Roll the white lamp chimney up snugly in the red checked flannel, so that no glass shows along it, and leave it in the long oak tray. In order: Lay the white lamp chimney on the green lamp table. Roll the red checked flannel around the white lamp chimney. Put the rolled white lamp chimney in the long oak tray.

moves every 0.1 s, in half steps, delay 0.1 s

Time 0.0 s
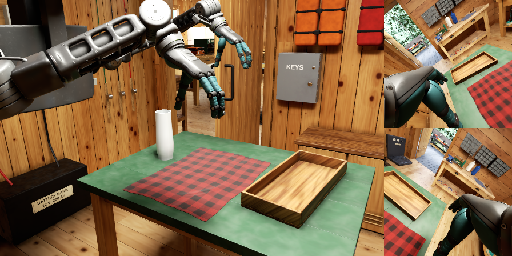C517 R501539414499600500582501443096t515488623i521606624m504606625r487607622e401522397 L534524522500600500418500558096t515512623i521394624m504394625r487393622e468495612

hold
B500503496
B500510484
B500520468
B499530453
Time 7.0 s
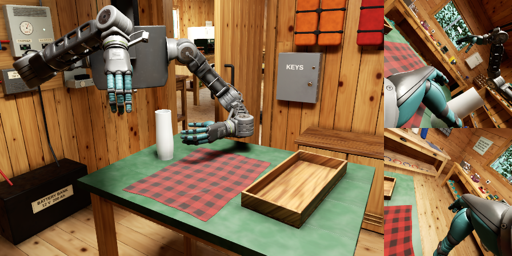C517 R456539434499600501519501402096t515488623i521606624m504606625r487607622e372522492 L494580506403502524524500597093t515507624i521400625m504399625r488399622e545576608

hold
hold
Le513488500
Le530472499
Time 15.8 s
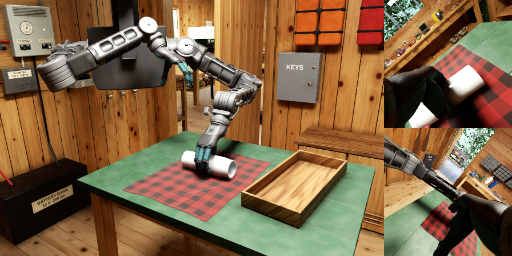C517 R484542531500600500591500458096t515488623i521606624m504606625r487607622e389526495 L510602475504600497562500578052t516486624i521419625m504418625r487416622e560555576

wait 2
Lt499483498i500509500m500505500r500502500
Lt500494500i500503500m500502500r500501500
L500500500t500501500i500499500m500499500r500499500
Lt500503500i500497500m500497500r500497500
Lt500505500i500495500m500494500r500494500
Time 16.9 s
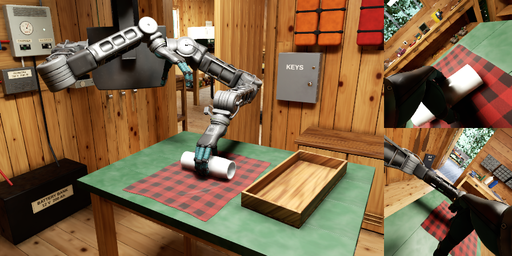C517 R484542530500600500591500458096t515488623i521606624m504606625r487607622e388526495 L511601475504600497562500578079t516500625i521406625m504406625r488405622e561554577

L504428502505496506500
L504432502504496505500
L504450502503498503500
L500474503503498503500
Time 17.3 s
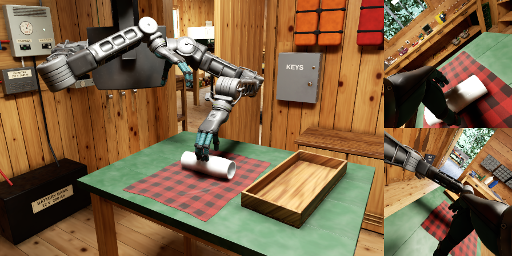C517 R484542530500600500591500458096t515488623i521606624m504606625r487607622e388526495 L511588475501600499560500580082t515502625i521405625m504405625r488404622e562551575

hold
L500500500
hold
R502502499t500505501i500495501m500494500r500494500 L503500500t500495500i500506500m500506500r500505500
R506512501t500512501i500488501m500488500r500488500 L510500502t500489500i500512500m500512500r500511500
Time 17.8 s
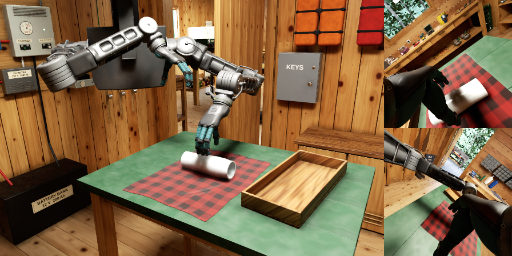C517 R484542530500600500591500458096t515488623i521606624m504606625r487607622e389526495 L511585476500600500559500581081t515502625i521405625m504405625r488404622e563550575

R513524500i500486501m500488500r500488500 L522500508i500512500m500512500r500511500
R522546498t500513500i500488500m500488500r500488500 L541502516t499490500i500512500m500512500r500511500
R530564496t500512500i500489500m500488500r500488500e509532508 L560502521t499490500i500512500m500512500r500512500
R539582497t500513500i500489500m500488500r500488500e512544511 L576502524t500490500i500511500m500511500r500512500
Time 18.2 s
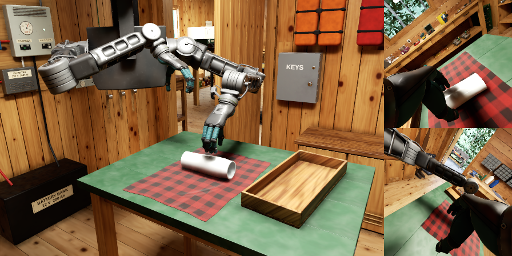C517 R487550530500600500591500458073t515503624i521590626m504592625r488592622e389528495 L518585478500600500559500581055t515490625i521420625m504420625r488418622e564548578

R544594498t500513500i500489500m500488500r500488500 L584506528t500491500i500505500m500505500r500505500
R546600497t500512500i500489500m500488500r500488500 L588514530t500496499i500503499r500504500
R543600496t500510500i500494500m500489500r500490500 L586522531499502498500t502476494i500515497m500508498
R543600496t500502500i500495500m500495500r500495500 L584530528t500494499i500504500m500502500
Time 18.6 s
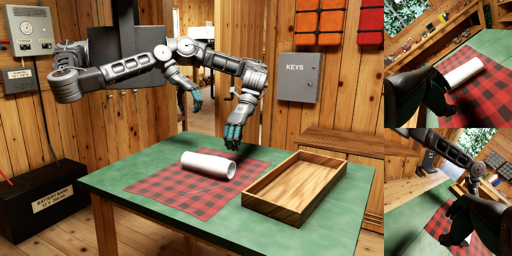C517 R495567529500600500591500458047t515516624i521578626m504578625r488578622e393536498 L533587483499600500559500581038t515480625i521428625m504427625r488426622e569541588

R543598496502500499500t500502500i500496500m500497500r500497500 L581534527500500500500t502473491i499515496m500509497
R539588497i500498500 L574532525t499510503i500492502m500497501
R530574496t501509499i500495499m500497499 L563526521
R522554498t500504499i500497499m500498499 L545520515
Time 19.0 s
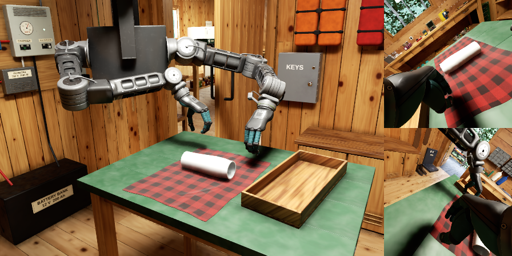C517 R504588529500600500591500458036t515520624i521572626m504572625r488572622e397543502 L551593489500600500560500580009t516461620i520440623m504434623r488428622e571536596

R512534498t501511498i500493499m500496499 L527514509
R504516499t499497501i500502501m500501501 L512506503t500502500
Ri500503501
R500500500t499494501 L500500500
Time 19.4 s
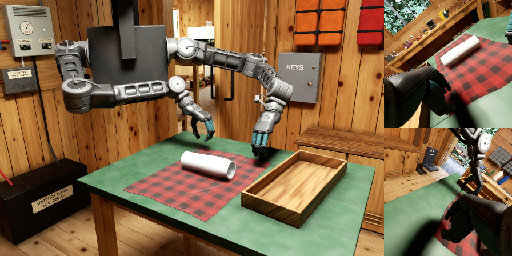C517 R507596528500600500591500459027t515527624i521568625m504570625r488572622e399546504 L558596491500600500560500580033t515477625i521429626m504429625r488428622e571535597

Rm500501500
R500502500 L500502500
R500510500e498512504 L498510501
R499520498e496526511 L498520501
R499530498e494536515 L500530503
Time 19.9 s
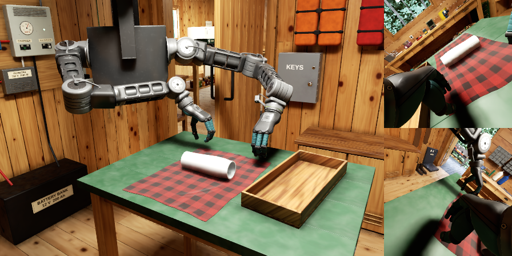C517 R507597528500600500591500459033t515523624i521571626m504571625r488572622e399547504 L558597491500600500560500580033t515477624i521429626m504429625r488428622e571535597

R502536499e496532514 L500536503e497508497
R503532500e498520510 L498532501
R501522502e499510506 L500520500
R500514500 L500514500
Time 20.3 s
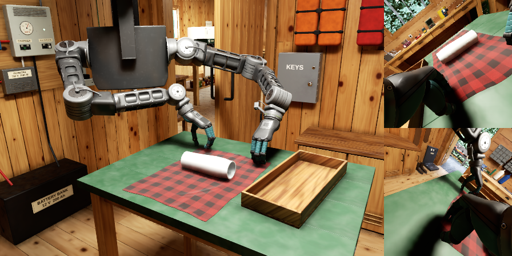C517 R507604528500600500591500459033t515523624i521571626m504571625r488572622e398553507 L557604492500600500560500580033t515477624i521429626m504429625r488428622e570537596

R499510498 L500510500
Li500499500
hold
hold
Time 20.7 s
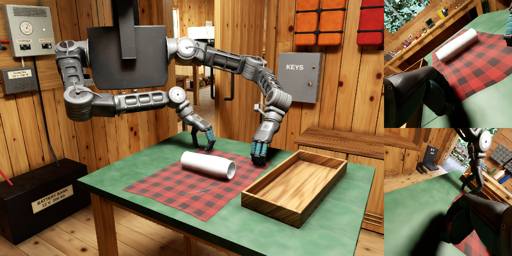C517 R507606528500600500591500459033t515523624i521571626m504571625r488572622e398554507 L557605491500600500560501580033t516478624i521429625m504429625r488428622e570538596

Li500499500m499499500
hold
Lt499500500
Li500499500
hold
Ri500500499 Lm500499501
R498502501 Li500499500
hold
R498504501e497510505
R497508500i500500501e498518510 Lt498500500
Re498514507
